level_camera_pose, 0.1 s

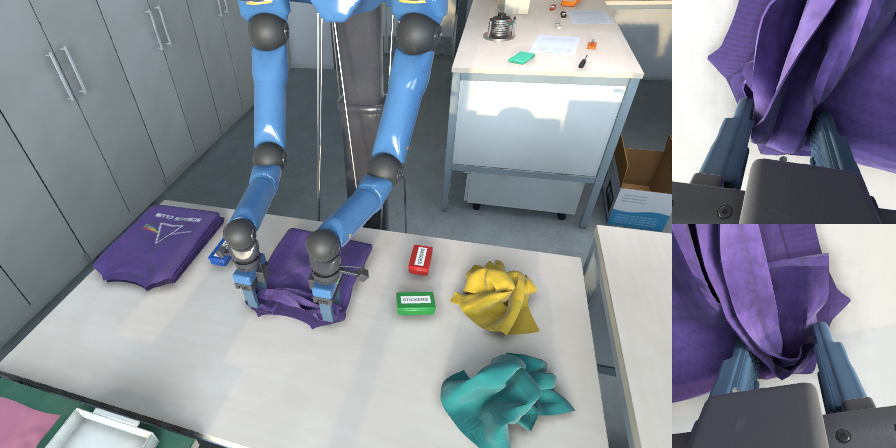R -287 891 812, 0 100 0, -32 0 -95, 44. L -84 890 751, 0 100 0, 31 0 95, 46. Base. Camera 1713, -5 63 78, 100 8 0
R428723453500600500468500405044 L479722438500600500531500595046 B500500500

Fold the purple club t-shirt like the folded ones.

R428724453 L479723438500600500531500595046
